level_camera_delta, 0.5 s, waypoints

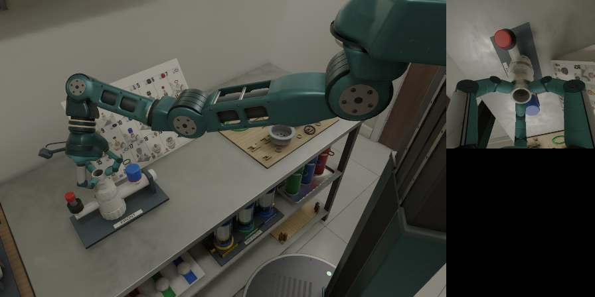R -345 617 562, 0 100 0, 16 0 99, 30, tips 0 -23 136, 20 12 137, -20 12 137. Base. Camera 783, -1 68 73, 100 2 0

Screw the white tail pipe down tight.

R500500500500501500482t500518488i475485480m524486480 B500500500
